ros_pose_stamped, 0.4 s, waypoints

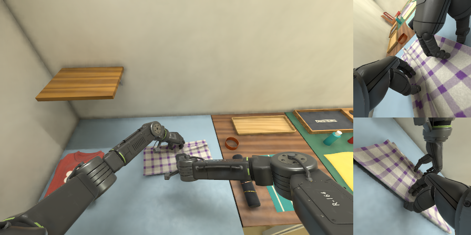R 477 24 14, 0 0 -100, 97 25 0, 24, tips 13 21 105, 18 57 105, 3 58 106, -11 58 102, -23 60 92. L 584 52 14, 10 -3 -99, -27 96 -5, 28, tips 12 -19 105, 18 -59 106, 3 -60 105, -11 -60 102, -23 -62 92. Base. Camera 134 8 705, 69 6 -72, 9 -100 0
right_pose: {position: {x: 0.4771, y: 0.0240, z: 0.0144}, orientation: {x: -0.612, y: -0.790, z: 0.003, w: 0.000}}
right_gripper: {position: 0.0237}
right_thumb: {thumb_x: 0.0127, thumb_y: 0.0213, thumb_z: 0.1048}
right_index: {index_x: 0.0175, index_y: 0.0574, index_z: 0.1051}
right_middle: {middle_x: 0.0032, middle_y: 0.0578, middle_z: 0.1055}
right_ring: {ring_x: -0.0107, ring_y: 0.0580, ring_z: 0.1021}
right_little: {little_x: -0.0230, little_y: 0.0597, little_z: 0.0916}
left_pose: {position: {x: 0.5841, y: 0.0518, z: 0.0145}, orientation: {x: -0.138, y: 0.989, z: -0.020, w: 0.049}}
left_gripper: {position: 0.0278}
left_thumb: {thumb_x: 0.0121, thumb_y: -0.0193, thumb_z: 0.1050}
left_index: {index_x: 0.0176, index_y: -0.0595, index_z: 0.1056}
left_middle: {middle_x: 0.0034, middle_y: -0.0598, middle_z: 0.1051}
left_ring: {ring_x: -0.0106, ring_y: -0.0603, ring_z: 0.1019}
left_little: {little_x: -0.0231, little_y: -0.0617, little_z: 0.0918}
base: {forward: 0.0000, left: 0.0000, turn_left: 0.000}

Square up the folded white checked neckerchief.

right_pose: {position: {x: 0.4760, y: 0.0241, z: 0.0137}, orientation: {x: -0.612, y: -0.790, z: 0.003, w: 0.000}}
right_gripper: {position: 0.0079}
right_thumb: {thumb_x: 0.0127, thumb_y: 0.0303, thumb_z: 0.1048}
right_index: {index_x: 0.0175, index_y: 0.0497, index_z: 0.1052}
right_middle: {middle_x: 0.0032, middle_y: 0.0477, middle_z: 0.1057}
right_ring: {ring_x: -0.0108, ring_y: 0.0497, ring_z: 0.1021}
right_little: {little_x: -0.0231, little_y: 0.0512, little_z: 0.0916}
left_pose: {position: {x: 0.5831, y: 0.0521, z: 0.0123}, orientation: {x: -0.138, y: 0.989, z: -0.015, w: 0.043}}
left_gripper: {position: 0.0099}
left_thumb: {thumb_x: 0.0122, thumb_y: -0.0302, thumb_z: 0.1041}
left_index: {index_x: 0.0176, index_y: -0.0493, index_z: 0.1047}
left_middle: {middle_x: 0.0034, middle_y: -0.0514, middle_z: 0.1052}
left_ring: {ring_x: -0.0106, ring_y: -0.0526, ring_z: 0.1019}
left_little: {little_x: -0.0232, little_y: -0.0532, little_z: 0.0918}
base: {forward: -0.0001, left: 0.0000, turn_left: 0.000}
